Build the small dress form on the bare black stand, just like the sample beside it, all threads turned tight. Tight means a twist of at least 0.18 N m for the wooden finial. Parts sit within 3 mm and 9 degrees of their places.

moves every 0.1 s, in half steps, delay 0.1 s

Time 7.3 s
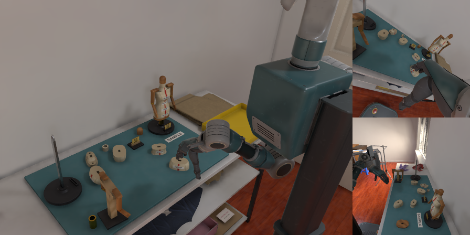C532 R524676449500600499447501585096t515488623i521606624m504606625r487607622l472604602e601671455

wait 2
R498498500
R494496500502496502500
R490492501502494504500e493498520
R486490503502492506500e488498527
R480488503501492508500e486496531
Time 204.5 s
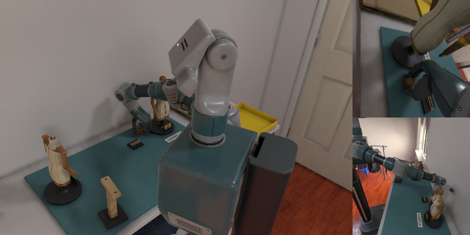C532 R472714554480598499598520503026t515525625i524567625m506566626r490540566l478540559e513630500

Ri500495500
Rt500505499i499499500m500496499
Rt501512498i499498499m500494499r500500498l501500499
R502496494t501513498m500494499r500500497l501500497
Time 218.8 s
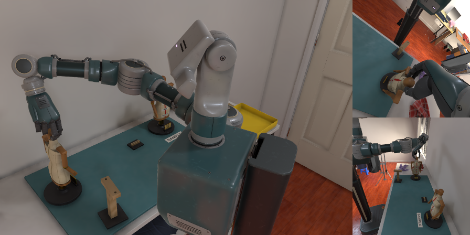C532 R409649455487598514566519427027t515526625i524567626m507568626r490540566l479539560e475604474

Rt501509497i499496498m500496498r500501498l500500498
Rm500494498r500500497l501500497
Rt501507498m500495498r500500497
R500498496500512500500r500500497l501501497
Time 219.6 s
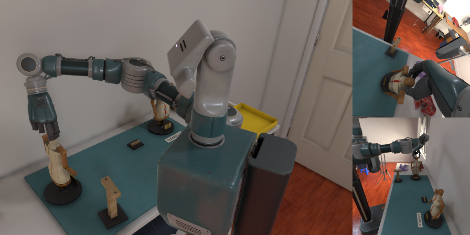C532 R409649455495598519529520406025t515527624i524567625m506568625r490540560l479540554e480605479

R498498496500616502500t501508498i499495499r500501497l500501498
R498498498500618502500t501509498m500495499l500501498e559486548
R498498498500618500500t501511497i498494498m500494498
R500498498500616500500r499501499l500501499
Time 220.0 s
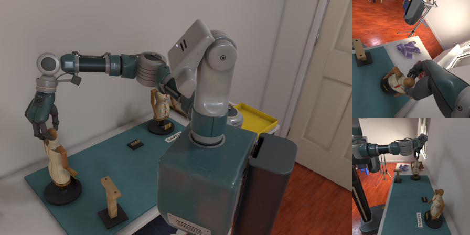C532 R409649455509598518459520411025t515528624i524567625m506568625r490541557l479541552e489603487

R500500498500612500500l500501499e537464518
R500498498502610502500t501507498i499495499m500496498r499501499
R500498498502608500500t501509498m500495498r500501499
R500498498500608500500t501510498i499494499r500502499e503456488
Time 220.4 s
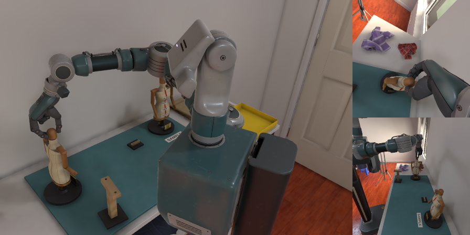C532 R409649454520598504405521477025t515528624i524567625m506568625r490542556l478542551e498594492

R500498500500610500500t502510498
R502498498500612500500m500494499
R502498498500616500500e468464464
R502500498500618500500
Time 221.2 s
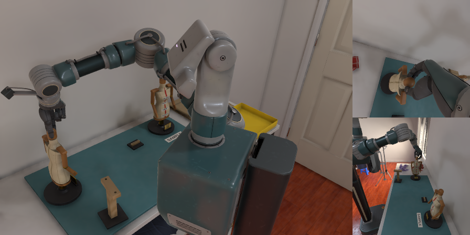C532 R409649454503598479486521597025t515528624i524567625m506568626r490543556l478542551e485581476

R504500496500618500500e451512451
R504498496500618500500
R504498496500616500500
R502500494500610500500e466524468
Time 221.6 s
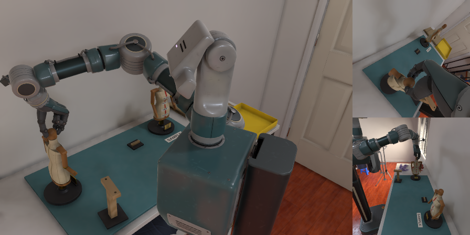C532 R409649455488598484564521574025t515528624i524567625m506568626r490543556l478542551e476585468

R502500494500584500500
R502500494500554500500e486488471
R502500494500538500500e491458453
R500498496500524502500e493460457
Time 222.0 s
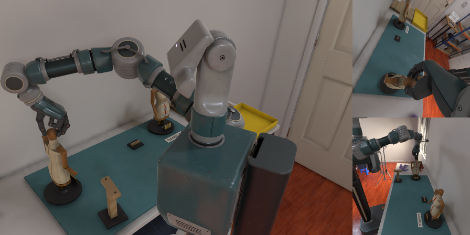C532 R409649455483598491590520539025t515527624i524567625m506567625r490543556l478542551e473585464

hold
hold
R500498498500498500500
R500498496
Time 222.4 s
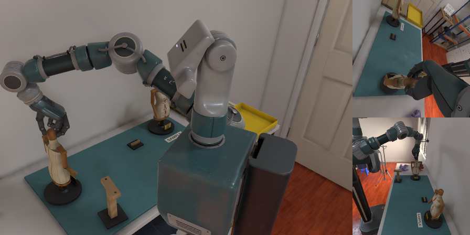C532 R409649455482598492593520532025t515528624i524567625m506568626r490543556l478542551e473579458

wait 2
Rt500506499i500496499m500497499
Rt500501500i500499500m500499500
Rt500499500i500501500m500501500
Rt500498500i499502500m500502500
Rt500498500i499502500m500502500
Rt500497500i500502500m500503500
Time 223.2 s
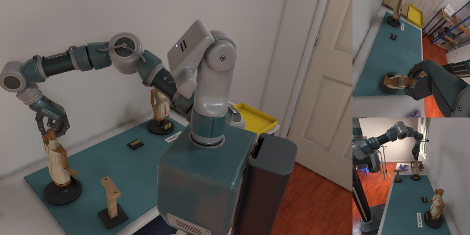C532 R409649455482598492592520532029t515526624i524570626m506570626r490543556l478542551e473579458

R502500498t500493500i500506500m500506500r500499502l500499501
Rm500505500r500498506l500499503
Ri500503500m500502500r500499504l500499503
Rr500498506l501498506
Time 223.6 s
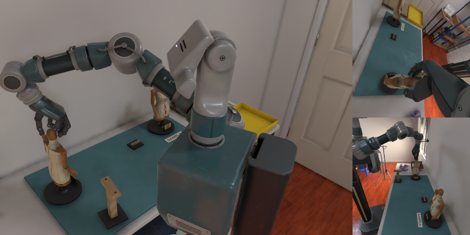C532 R409649455482598492592520533041t515519624i524575626m506575626r490542560l478541553e473579458

R502498498500490500500r500499505l500500503
R500498498500468500500l500500503
R500498500502440500500l500500502
R500498498502410500500r500500501l501499503e517490521
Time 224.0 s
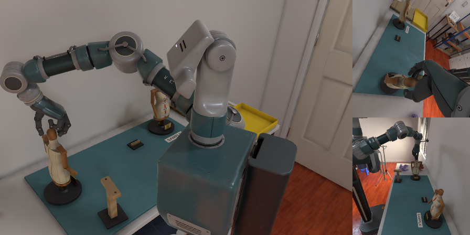C532 R408649455483598489586520546041t515519624i524575626m506575626r490540565l478540557e473579459

R500498498500390500500l501499502e525500542
R498498498500382500500r500500501
R498498498500382500500
R498498496500382500500
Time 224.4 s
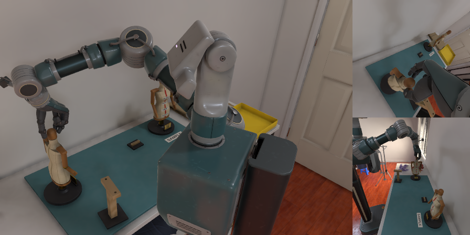C532 R408649455495598480527521594041t515519624i524575626m506575626r490540566l479539560e479577466

R500498494500382500500
R500500494500382500500e547506553
R500500494500382500500
R500500494500382500500
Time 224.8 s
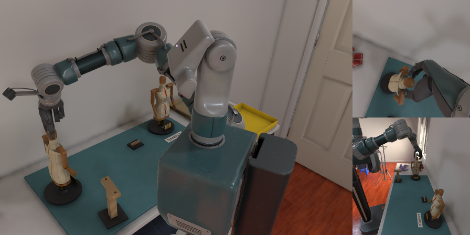C532 R409649454512598482446521582041t515519624i524575626m506575626r490540566l479539560e489577477

R502502496500384500500e537536548
R502500496500388500500
R502498494500392500500
R502500496500396500500e508546525
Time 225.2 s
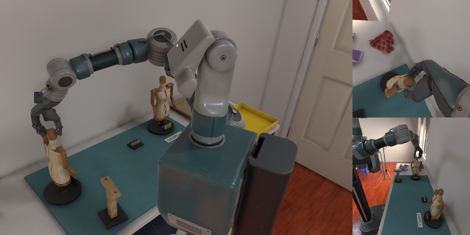C532 R409649454521598498402521506041t515519624i524575626m506575626r490540566l479539560e498586489

R502500498500400500500e499538514
R502500496500398500500
R502500496500394500500e476546498
R502500496500388500500
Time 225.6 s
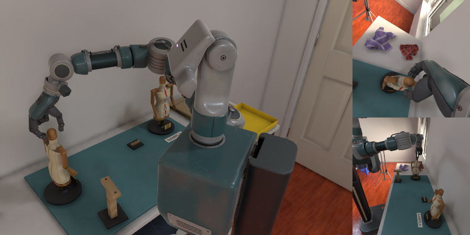C532 R409649455516598512424520438041t515519624i524575626m506575626r490540566l479539560e496594490

R504498496500384500500
R504500496500382500500e444530464
R504500496500380500500
R502500496500380500500
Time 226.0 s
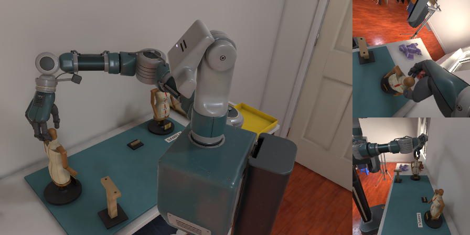C532 R409649455501598519496519402041t515519624i524575626m506575626r490540566l479539560e485601484

R502500498500382500500e440506440
R504500498502396500500
R504496498502420500500
R502498498502450498500
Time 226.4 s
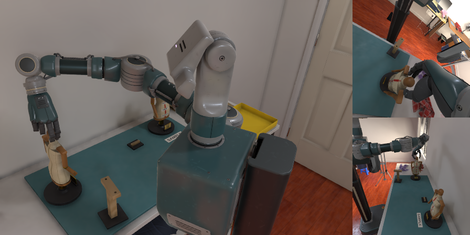C532 R409649455487598514563519424041t515519624i524575626m506575626r490540566l479539560e476602474

hold
R502500498502496500500
hold
hold
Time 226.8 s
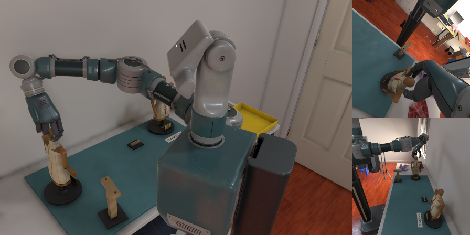C532 R409649455486598513570519431041t515519624i524575626m506575626r490540566l479539560e475602473

hold
Rt500501500i500498500m500498500
Rt500505500i500494500m500494500
Ri500494500
Rt500505500i500494500m500494500
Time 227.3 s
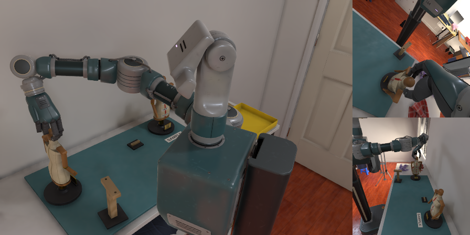C532 R409649455486598513569519431035t515521625i524571626m506571626r490540566l479539560e475602473

Rt500505500i500494500m500494500
Ri500493500m500499499
Rt500505500i500499500
Rt500502500i499497499m500496499
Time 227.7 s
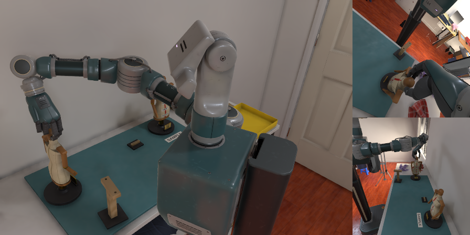C532 R409649455486598513569519431027t515526625i524567626m506569626r490540566l479539560e475602473

Rt500505498i499495498m500493498r500500499l500500499
Rt500509498i499491498m500491498r500500497l501500497
Rt501511497i499491498m500491497
R500498498500514500500r500500497
R500500498500538500500r500500497l501500497e511498513
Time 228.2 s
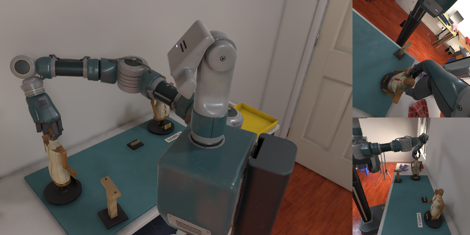C532 R409649455486598513569519430024t515527624i524566626m507567626r490540563l479539557e475602473

R500500498500568502500
R500498498502596502500r500500497
R500500498500614502500r500500497l500500498e549496553
R500500498500618500500
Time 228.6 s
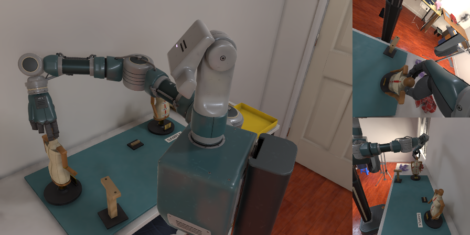C532 R409649455493598519533520408024t515527624i524565626m507567626r490540561l480539555e480602479

R500498498500620500500e557482546
R500498498500620502500r500501498l500501499
R500498500500618502500e552466529
R500498500500612502500
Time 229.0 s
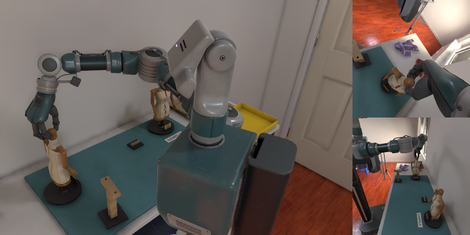C532 R409649455512598516444520420024t515527624i524565626m507567626r490540558l479540553e494596490

R500498500500608502500t502511497m499493498r499501499l500501499e528444502
R502498500500606502500
R502498500500606500500e505440480
R502500500500606500500r500501499l500501499
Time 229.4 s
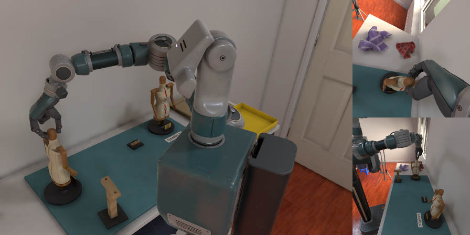C532 R409649454520598503404520482024t515528624i524566626m506567626r490541557l478541552e498585489

R502500500502608500500e482444461
R502498500502612500500
R502498500502616500500e461458443
R502498500500618500500
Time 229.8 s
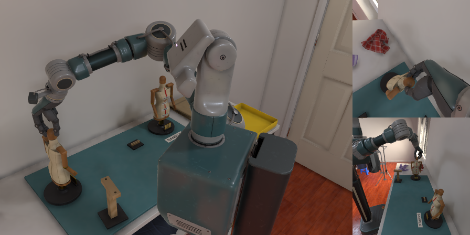C532 R409649454518598489414521547024t516527624i524566626m506567626r490542556l478542551e495576483

R504498498502618500500e450480439
R504498498502618500500
R504498498500618500500
R504498498500618500500e450540471
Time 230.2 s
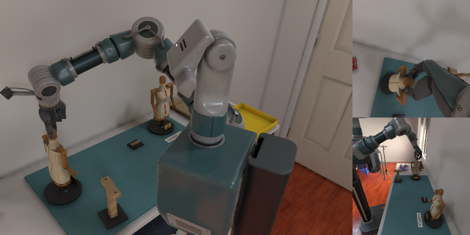C532 R409650454505598480479521596024t516527624i524565626m506566626r490542556l478542551e486572470

R502498496500618500500
R502498496500618500500
R502498496500614500500
R502498496500594500500e473524476
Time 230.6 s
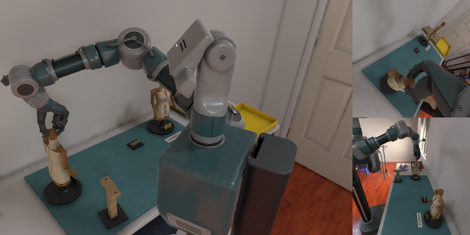C532 R409650455489598483559521578024t515527624i524565626m506566626r490542556l478542551e477579464

R502498496502568500500
R500498496502538502500
R500498496500514502500
hold
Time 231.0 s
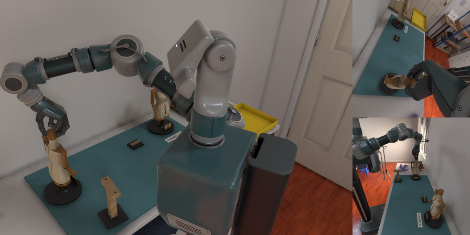C532 R409650455482598492591520537024t515527624i524565626m506566626r490542556l478542551e473582461

R500498498
R500498498500500500500
hold
hold
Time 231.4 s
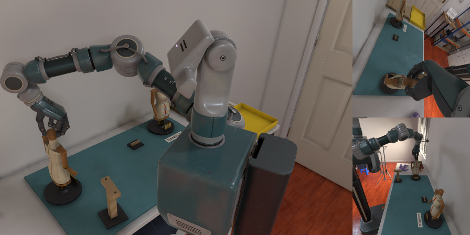C532 R409650455482598491591520537025t515526624i524566626m506567626r490542556l478542551e473582461

Rt502506499i499496499m500496499
Rt500501500i500499500m500499500
Rt500499500i500501500m500501500
Rt500498500i500502500m500502500
Rt500498500i500502500m500502500
Rt500497500i500502500m500502500
Rt500493500i500508499m500507499r500498502l500499501
Rt500495500i499507499r500498506l501498505
Rm500504499l500499504
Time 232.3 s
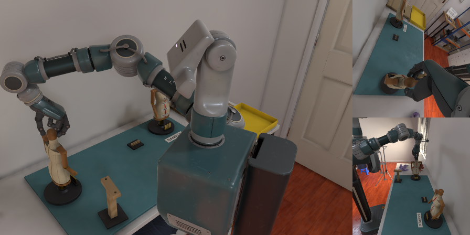C532 R408650455482598491591520537037t515521624i524572626m506573626r490541557l478541551e473582461

Ri500501500l500499503
R502498496500490500500r500500502l501498503
R500498498500468500500r500500502l501498503
R500498498500440500500r500500502
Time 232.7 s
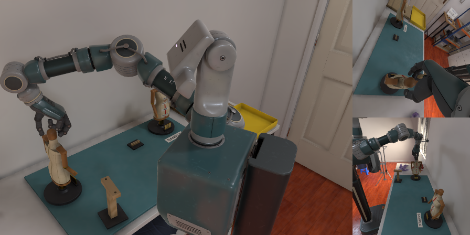C532 R409650455482598491590520539041t514519624i524575625m506575625r490540562l478539556e473582462

R500498498500410500500m501499500r500500502l500500502e519480513
R500498498500390500500r500500502
R500498498502382500500r500500502l500501501
R498498498500382500500l500501501e540482539
